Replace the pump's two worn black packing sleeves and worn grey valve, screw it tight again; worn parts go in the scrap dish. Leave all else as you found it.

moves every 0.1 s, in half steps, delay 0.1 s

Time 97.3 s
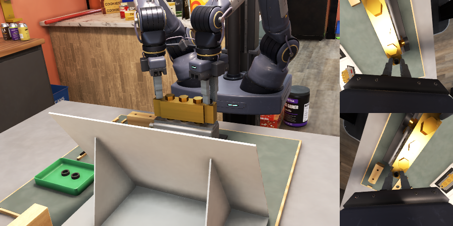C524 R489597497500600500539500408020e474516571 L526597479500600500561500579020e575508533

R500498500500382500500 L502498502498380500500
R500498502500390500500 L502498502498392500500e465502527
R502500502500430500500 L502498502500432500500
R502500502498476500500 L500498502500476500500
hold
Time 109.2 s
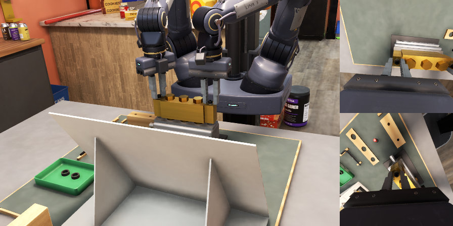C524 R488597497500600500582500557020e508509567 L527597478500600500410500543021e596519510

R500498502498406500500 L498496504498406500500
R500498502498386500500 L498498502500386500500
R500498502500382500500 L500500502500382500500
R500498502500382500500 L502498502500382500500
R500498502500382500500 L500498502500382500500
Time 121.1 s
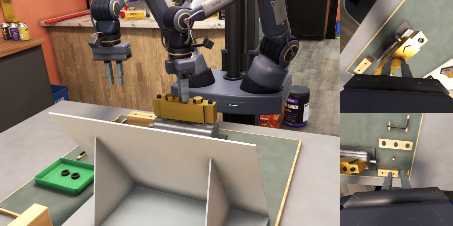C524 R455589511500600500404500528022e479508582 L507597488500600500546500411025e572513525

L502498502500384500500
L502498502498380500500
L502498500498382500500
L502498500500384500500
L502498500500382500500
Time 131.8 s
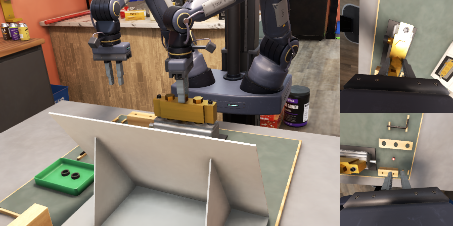C524 R455589511500600500404500528022e479509582 L507597488500600500454500411035e577516518

L502498502500610500500
L502498502500608500500
L502500500500610500500
L502500502500584500500
L502498502500540500500
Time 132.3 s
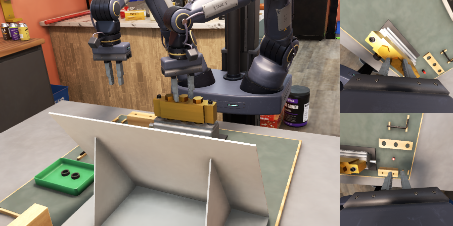C524 R455589511500600500404500528022e479509582 L507597488500600500402500483035e579519513

hold
hold
L502500500500500500465
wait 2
L500498502
hold
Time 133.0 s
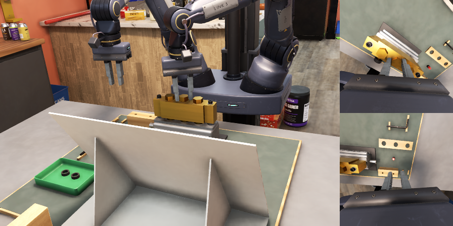C524 R455589511500600500404500528022e479509582 L507597488500600500400500493025e580520512

hold
L502498502500492502500
L502498502500452502500
L502498502500408500500
L502498502500390500500
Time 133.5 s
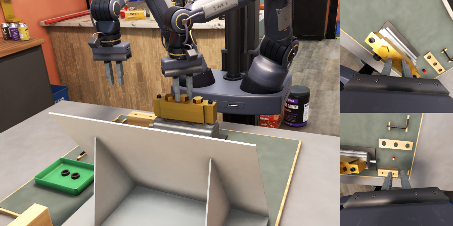C524 R455589511500600500404500528022e479509582 L508597488500600500405500468025e579519513

L502498502500384500500
L502498502500386500500
L500498502500384500500
L500498502500386500500
L500498502498386500500
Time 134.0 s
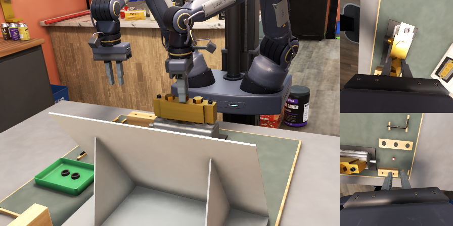C524 R455589511500600500404500528022e479509582 L508597488500600500484500401025e576516519

L500498502498384500500
L500498502500386500500
L500498500500384500500
L500498500498382500500
L502498500498384500500
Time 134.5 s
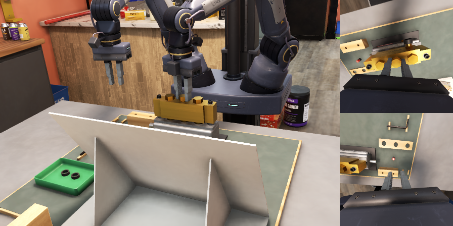C524 R455589511500600500404500528022e479509582 L508597488500600500580500440025e572513526

L502498500500386500500
L502498500500386500500
L502498500498386500500
L502498500500384500500
L502498500500384500500
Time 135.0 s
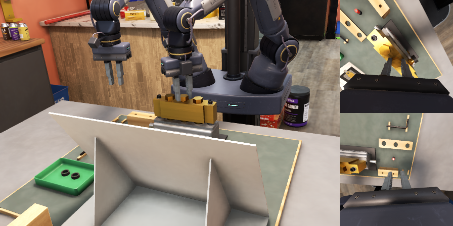C524 R455589511500600500404500528022e479509582 L507597488500600500590500543025e567512533

L502498500500384500500
L502498500500386500500
L502498500500386500500
L502498500500384500500
L502498500500384498500
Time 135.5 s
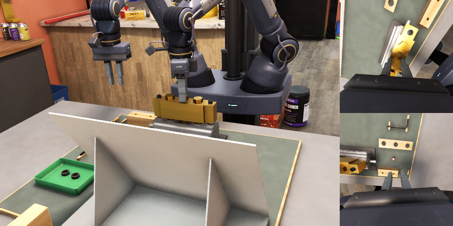C524 R455589511500600500404500528022e479509582 L507597488500600500503500600025e561512540

L502498502500392500500
L502498502500432500500
L502498502500478500500
hold
hold
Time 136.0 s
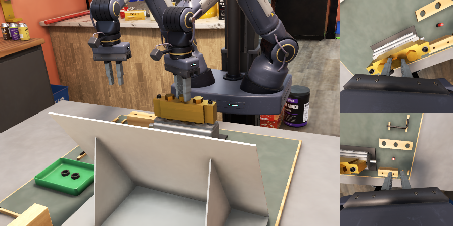C524 R455589511500600500404500528022e479509582 L507597488500600500444500583025e556513545

L502498502500500500510
hold
hold
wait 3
L504500500500526500500
L504500500500570500500
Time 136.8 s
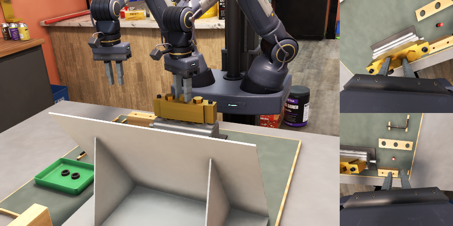C524 R455589511500600500404500528022e479509582 L507597488500600500444500583035e556513545

L502498500500598500500
L502498500500608500500
L502498500500610500500
L502498502500612500500
L502498502500612500500
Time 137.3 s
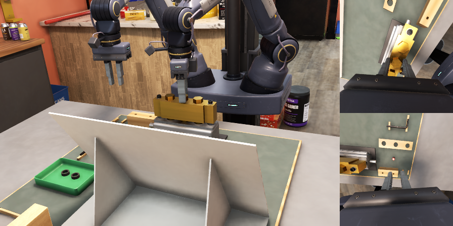C524 R455589511500600500404500528022e479509582 L507597488500600500526500597035e561512539

L504500502500608500500
L502500500500610500500
L502498500500610500500
L502498502500610500500
L502498502500612500500
